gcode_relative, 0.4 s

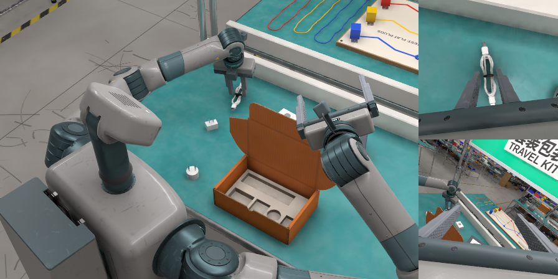R 531 -153 485, 72 67 -19, 69 -63 37, 128. L 764 382 32, 22 13 -97, 52 -86 0, 37. Base. Camera -292 -707 1317, 45 54 -71, 73 -68 -5

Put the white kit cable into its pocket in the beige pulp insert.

T1 G91 G1 X-0.1 Y-0.3 Z0.0
T2 G91 G1 X-36.6 Y-9.5 Z36.8 A0.8 B0.3 C-8.6 S26.4
